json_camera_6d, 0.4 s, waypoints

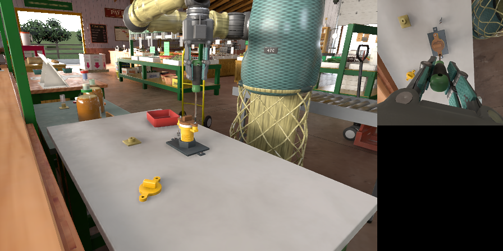R 24 -156 705, -1 95 32, 99 -3 13, 28. Camera 331, 2 -95 -32
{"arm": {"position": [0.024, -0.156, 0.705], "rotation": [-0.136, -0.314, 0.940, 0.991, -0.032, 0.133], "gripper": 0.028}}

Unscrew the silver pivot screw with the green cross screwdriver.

{"arm": {"position": [0.024, -0.156, 0.704], "rotation": [0.618, -0.239, 0.749, 0.786, 0.206, -0.583], "gripper": 0.015}}
